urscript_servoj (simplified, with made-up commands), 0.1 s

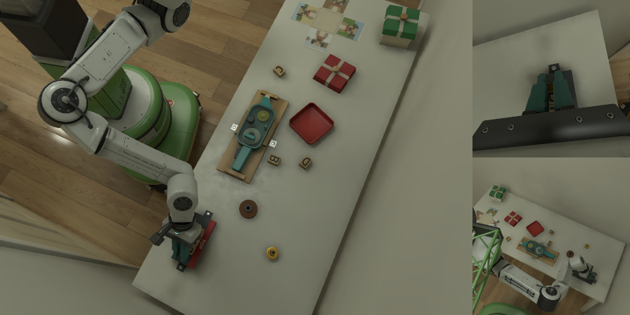R joints 115 102 -126 113 45 -59 -55, 471 -588 68, -4 -58 -81, -97 23 -12, 14. Torso joints 363. Base. Camera 725 -641 1165, -14 31 -94, 97 22 -7
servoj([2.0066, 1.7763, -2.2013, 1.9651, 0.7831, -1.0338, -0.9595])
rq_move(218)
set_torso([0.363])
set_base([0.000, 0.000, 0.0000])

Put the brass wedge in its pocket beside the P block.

servoj([2.0044, 1.7691, -2.2050, 1.9602, 0.7773, -1.0347, -0.9570])
rq_move(255)
set_base([0.000, 0.000, 0.0001])
